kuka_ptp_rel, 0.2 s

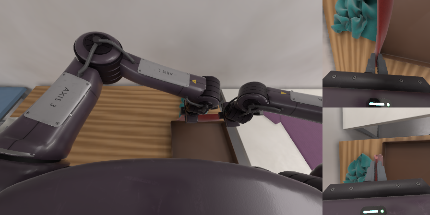R joints 106 73 -123 133 -78 -39 57, 402 -347 201, 40 -32 -86, -92 -11 -38, 4. L joints 99 -13 -106 91 -75 -9 103, 406 -138 202, 31 -2 -95, -95 0 -31, 5. Torso joints 858. Base. Head 0 57. Camera 125 -4 715, 54 0 -84, 0 -100 0

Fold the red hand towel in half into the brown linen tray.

R: PTP_REL {A1 -4.38, A2 -1.15, A3 -3.47, A4 1.16, A5 1.14, A6 -5.05, A7 3.31}
R: GRIP(0.0)
L: PTP_REL {A1 -3.36, A2 -1.05, A3 -1.94, A4 1.87, A5 1.56, A6 -1.51, A7 2.78}
L: GRIP(4.4)
